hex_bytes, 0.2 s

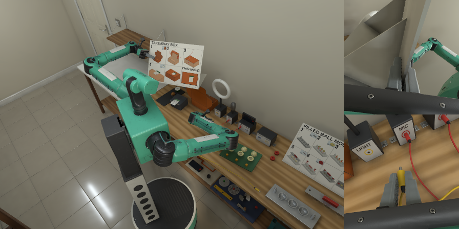R 140 1308 1242, 64 64 43, 47 12 -87, 12. L -251 899 1560, 82 24 -52, -35 -51 -79, 3. Base. Camera 2247, -9 69 72, 99 12 0

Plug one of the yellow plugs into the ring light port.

80F60896B8E57EC765FFF800800800800800800FFF800800800
